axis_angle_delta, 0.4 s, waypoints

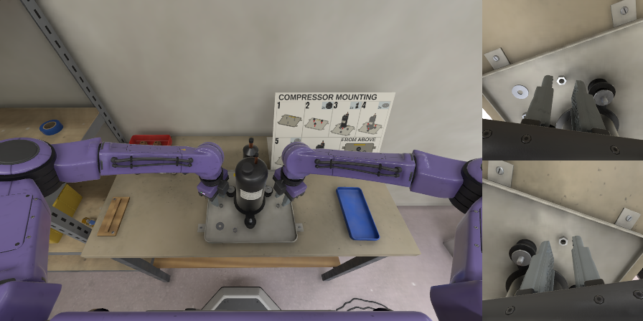R 443 -141 51, -2 4 -100, -86 -50 0, 26. L 442 79 51, -2 -4 -100, 87 -50 0, 26. Base. Head 0 52. Camera 125 0 665, 62 0 -79, 0 -100 0

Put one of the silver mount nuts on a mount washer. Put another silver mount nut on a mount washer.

right position: -0.1 0.0 -1.1; rotation: -0.03 0.00 -1.00 7.2; gripper: 2.0
left position: 0.0 -0.1 -1.2; rotation: 0.03 -0.01 -1.00 6.6; gripper: 2.0
base: 0.0 0.0 0.0
head: 0.2 -0.2
